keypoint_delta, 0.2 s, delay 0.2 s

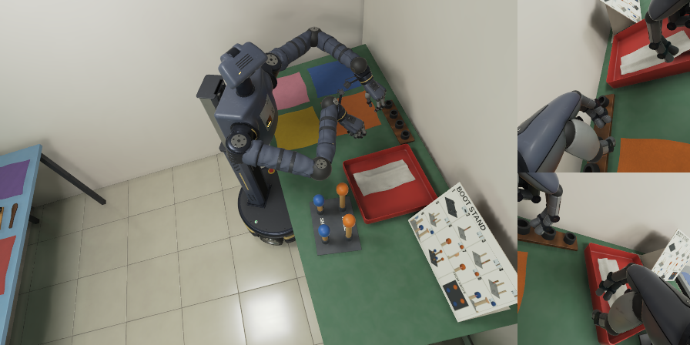R 173 1341 968, 3 100 -2, 91 -3 -41, 22, tips 15 28 124, 24 65 126, 6 65 125, -10 40 66, -22 39 59. L 281 1341 1114, 3 100 -2, -66 3 75, 22, tips 15 -28 124, 24 -66 125, 6 -66 126, -10 -40 66, -22 -39 59. Base. Camera 1489, -18 84 51, 98 21 0

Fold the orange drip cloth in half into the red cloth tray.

R500500500500499501500499501t500500500m500500500r500500500l500500500 L499499501498501503504501496t500500500i499500501m500500500r500500500l500500500 B500500633
